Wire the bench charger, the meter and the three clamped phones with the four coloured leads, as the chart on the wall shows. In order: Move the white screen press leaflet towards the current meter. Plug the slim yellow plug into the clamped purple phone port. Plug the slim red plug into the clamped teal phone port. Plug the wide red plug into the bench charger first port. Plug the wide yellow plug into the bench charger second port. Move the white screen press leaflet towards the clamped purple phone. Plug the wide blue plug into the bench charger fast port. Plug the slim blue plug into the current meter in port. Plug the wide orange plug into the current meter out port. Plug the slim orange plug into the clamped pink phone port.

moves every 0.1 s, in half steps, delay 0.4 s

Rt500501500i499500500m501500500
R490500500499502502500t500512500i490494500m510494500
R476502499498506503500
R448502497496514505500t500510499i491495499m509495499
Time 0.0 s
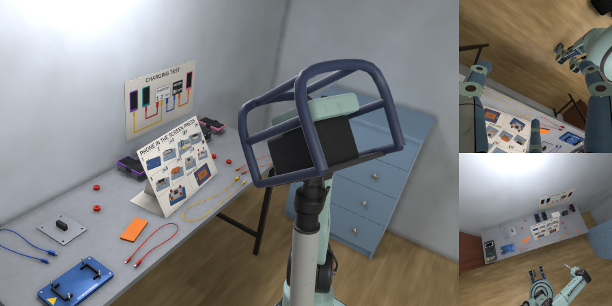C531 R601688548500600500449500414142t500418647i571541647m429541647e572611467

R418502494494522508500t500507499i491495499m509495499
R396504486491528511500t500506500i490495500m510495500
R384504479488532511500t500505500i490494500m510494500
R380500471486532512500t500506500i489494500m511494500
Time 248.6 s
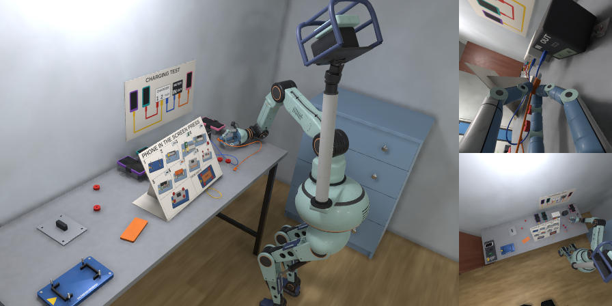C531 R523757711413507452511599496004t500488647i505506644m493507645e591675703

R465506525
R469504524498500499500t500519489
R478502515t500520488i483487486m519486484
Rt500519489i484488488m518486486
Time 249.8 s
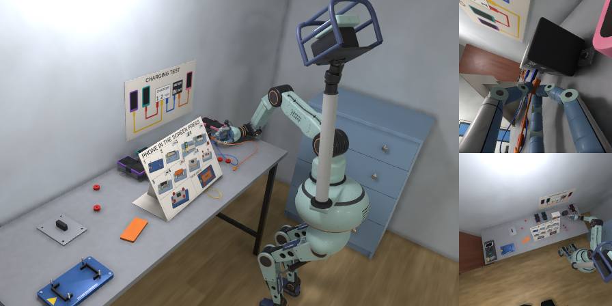C531 R514758717413508451512599495004t500488647i505506644m493507645e588681703

hold
hold
R495500506
R493498512
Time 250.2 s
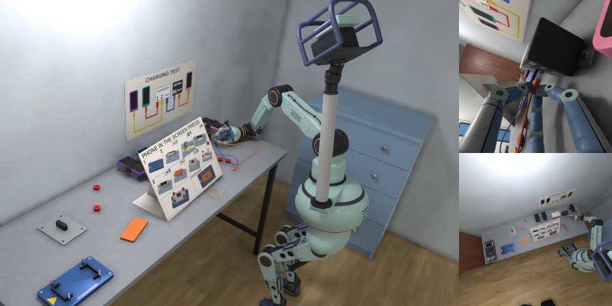C531 R514758717413508451512599495004t500488647i505506644m493507645e588681703

R495498509
R496500505
R494502501
R494502498
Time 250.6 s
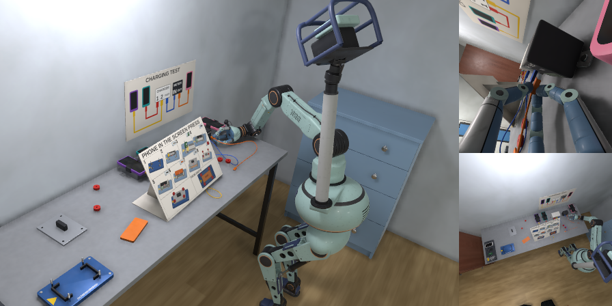C531 R513758718413508451512599495004t500488647i505506644m493507645e588682703

hold
R497500498
R497500500
R496500502
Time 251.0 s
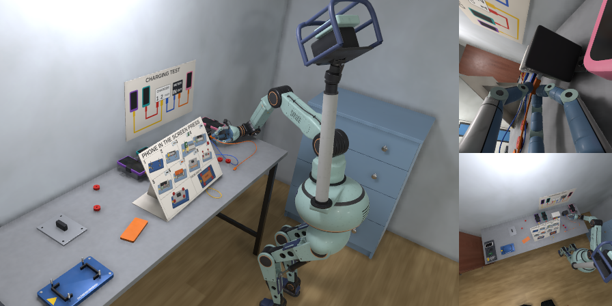C531 R512758719413507451512599495004t500488647i505506644m493507645e588683703

R496500505
R495500506t500521487i483486485m521485483
R495500506t500523486i480484483m524483480
R493500505t500525484i478483480m527482477
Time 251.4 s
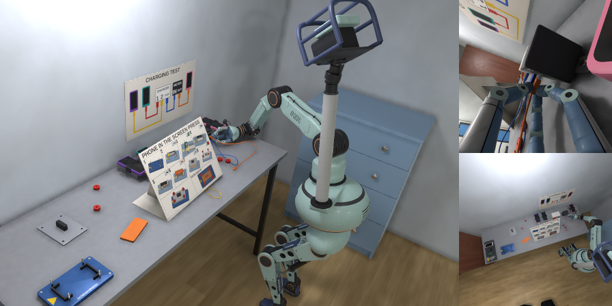C531 R512758718413507451512599495004t500488647i505506644m493507645e588683703

hold
hold
R494500508498496499500
R494500511498490499500
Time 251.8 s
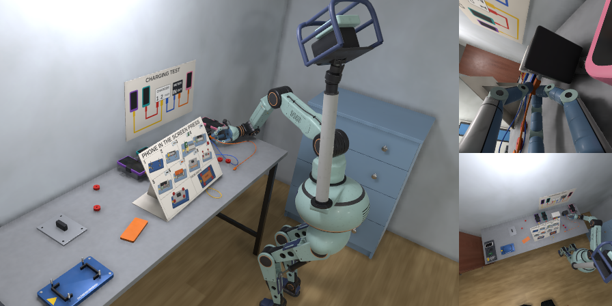C531 R512758719413507451512599494004t500488646i504506644m493507645e588683703

R494502511501488498500
R493502509501488498500
hold
R494502508
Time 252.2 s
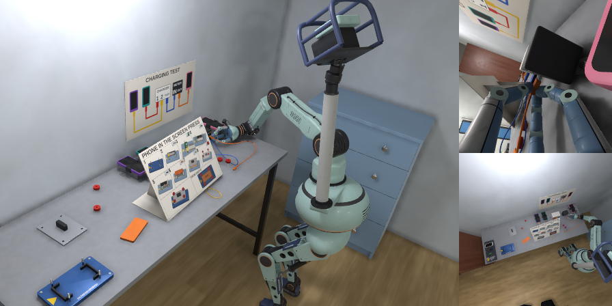C531 R512758719415507448512599494004t500488646i503506643m492507645e588684703

hold
Ri480483481
hold
hold
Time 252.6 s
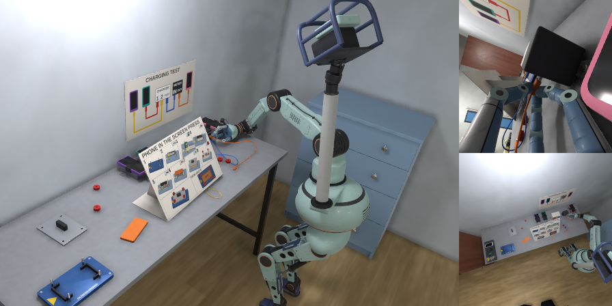C531 R512758719419508442513599496004t500488646i503506643m492507645e588688704

R497502508500504500500
R498502509500510500500
R500502510500514500500
R500500510500516500500
R498500512501512498500
R498502512t499525484i481482481m528483476
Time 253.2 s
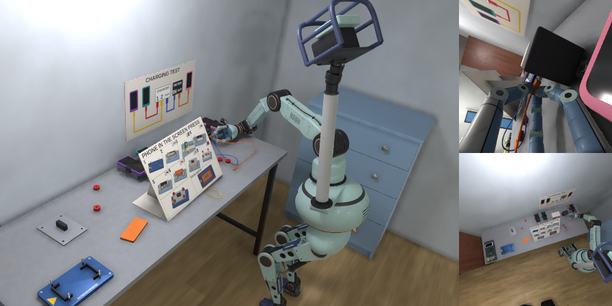C531 R512758720418507443512599495004t500488646i503506643m492507645e588688704

hold
Rt499525484i480482481m526482477
hold
hold
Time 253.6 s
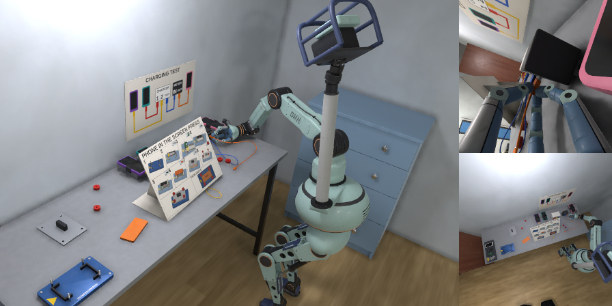C531 R512758720414508450512599494003t500488646i503506643m493507645e588684703

R497502508
R495500506
R492500507
R491502508
R488502511
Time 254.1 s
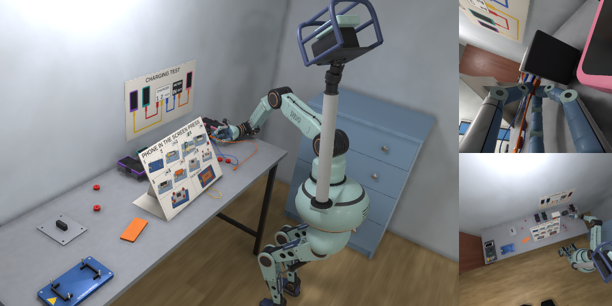C531 R512758720414508450512599495003t500488646i504506643m493507645e588684703

R486502514
R483502515i479483480
R482504516
hold
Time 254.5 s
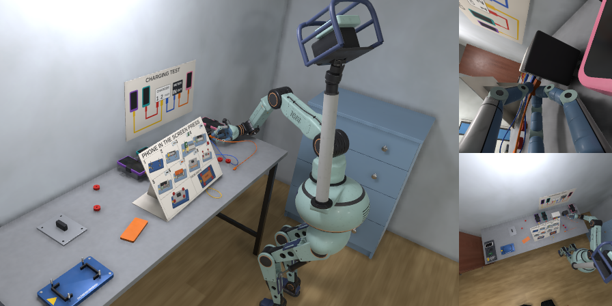C531 R512758720414508450512599494003t500488646i503506643m493507645e588685703

R488502508
hold
hold
R496502502t500513493i489491491m514490490
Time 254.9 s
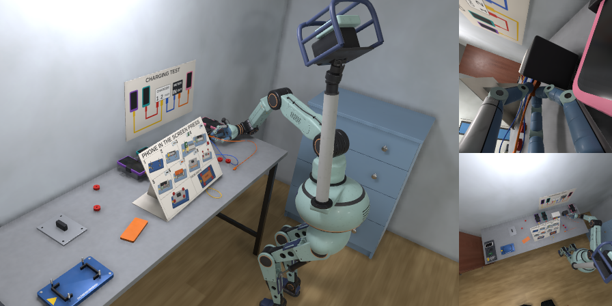C531 R511758721414508450512599495003t500489646i502507643m493507645e588686704

R504500498t500499500i499500500m501500500
R504500498t500498500i501501500m498501500
R506500499t500498500i501501500m498501500
R510498503i501500499
R515498507i499499499m500499499
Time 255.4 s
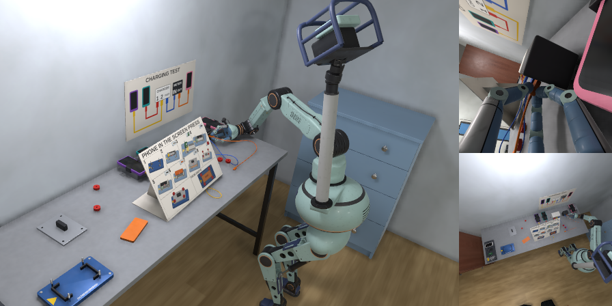C531 R511758721413508451512599495005t500487647i504507644m493508645e588685703

R524496509t500495500i508502501m494501500
R528494510i510502502
R527488508i510502502m494502501
R523482506t500498500
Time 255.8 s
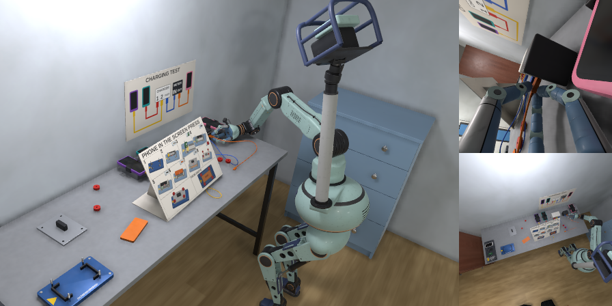C531 R513758722413508451512599494009t500486647i505509644m490509646e589684704

R530468504i503500501
R539450503i502500501
R534436499m499500500
R525434494
